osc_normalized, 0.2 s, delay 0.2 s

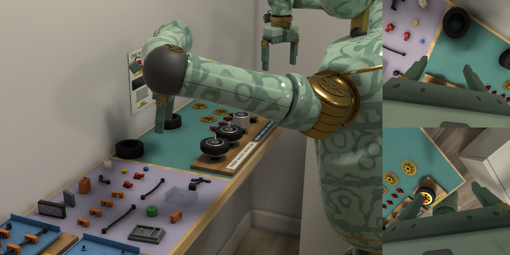R 482 -313 131, 0 0 -100, -32 -95 0, 110. L 515 237 97, 13 6 -99, 43 -90 0, 82. Camera -271 1196 558, 55 -75 -36, -81 -59 -1

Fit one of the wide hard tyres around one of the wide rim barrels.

[0.000, 0.000, 0.000, 0.000, 0.000, 0.000, -1.00, 0.180, 0.069, -0.083, -0.006, 0.018, -0.114, -0.50]
